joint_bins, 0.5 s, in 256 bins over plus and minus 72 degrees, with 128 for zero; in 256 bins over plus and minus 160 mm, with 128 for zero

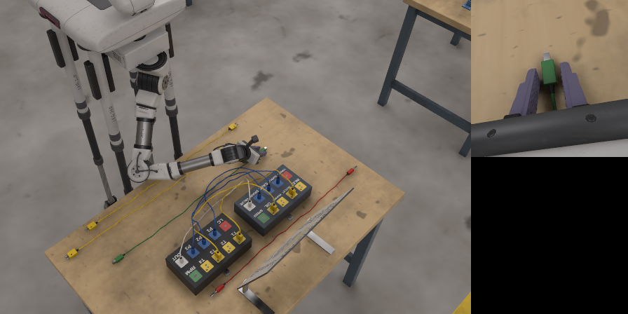R joints 63 48 -100 120 -99 57 -40, 613 246 15, 1 82 -57, 100 -1 0, 28. Torso joints 673. Base. Camera 1511 -814 1649, -45 45 -77, 70 71 1

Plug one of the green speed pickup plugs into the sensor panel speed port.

128 128 128 128 128 128 128 0 128 128 128 128
